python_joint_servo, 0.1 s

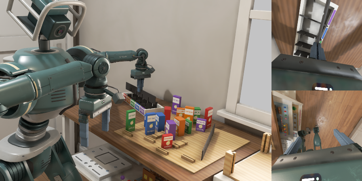R joints 112 54 -91 120 -70 98 -112, 364 -202 243, 0 0 -100, 0 -100 0, 110. L joints 102 121 -95 87 -97 95 -69, 147 689 115, 0 0 -100, -57 -82 0, 3. Torso joints 395. Base. Camera 798 -959 647, -36 88 -29, 92 39 4
right.servo_j([1.948, 0.946, -1.582, 2.102, -1.229, 1.710, -1.962])
right.gripper.move(0.110)
left.servo_j([1.779, 2.115, -1.656, 1.523, -1.685, 1.656, -1.196])
left.gripper.move(0.003)
torso.move(0.395)
base.move(0.000, 0.000, 0.000)

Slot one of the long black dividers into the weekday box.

right.servo_j([1.942, 0.948, -1.587, 2.107, -1.237, 1.703, -1.961])
left.servo_j([1.800, 2.109, -1.680, 1.449, -1.699, 1.641, -1.373])
left.gripper.move(0.000)
torso.move(0.399)
